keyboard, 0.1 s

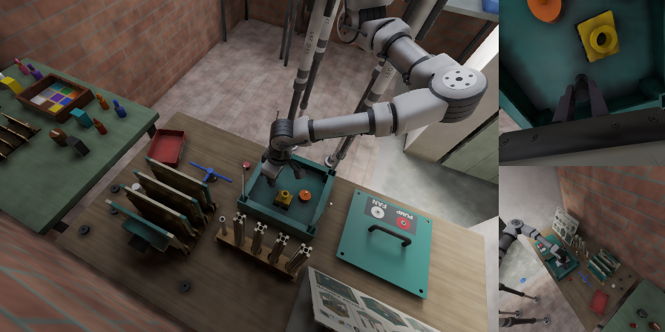R 100 697 405, 0 100 0, -56 0 -83, 22. Base. Camera 748, 3 84 54, 100 -3 0

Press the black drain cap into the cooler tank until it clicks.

> d1 f2 s1 x12
